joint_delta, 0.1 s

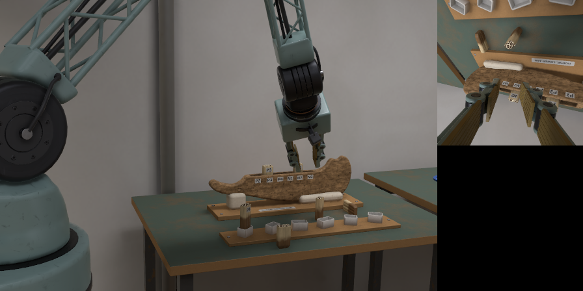R joints -26 42 118 -50 -29 2, 760 503 166, 37 60 -71, -93 28 -25, 40. Torso joints 147. Base. Camera 88 -853 516, 29 93 -20, 96 -30 1

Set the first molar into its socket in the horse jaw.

R459488489664619453500 B500500500
